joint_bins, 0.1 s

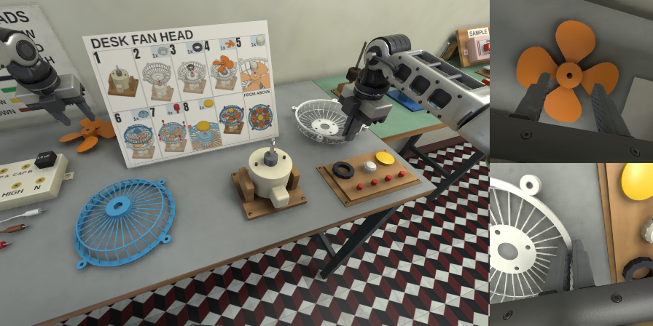R joints 73 30 -64 59 -112 97 -87, 578 -258 44, 0 0 -100, -94 -35 0, 6. L joints 103 53 -120 60 99 -61 28, 582 474 73, 29 10 -95, 37 -93 1, 50. Torso joints 360. Base. Head 2 47. Camera 120 3 413, 68 3 -73, 4 -100 0

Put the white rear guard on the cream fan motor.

128 128 128 128 128 128 128 0 129 126 121 126 133 133 127 116 128 128 128 128 128 128
